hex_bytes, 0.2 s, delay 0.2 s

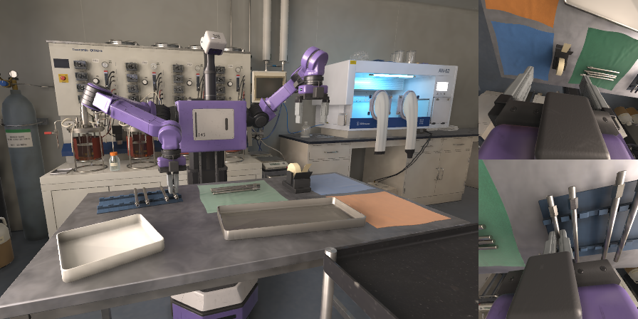R -246 302 924, 0 100 0, -91 0 -41, 9. L 267 49 972, 0 100 0, -96 0 -29, 94. Base. Camera 330, 0 20 98, 100 0 0

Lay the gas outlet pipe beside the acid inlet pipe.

80D7D570A8028017BAFFF800800800800800800000800800800
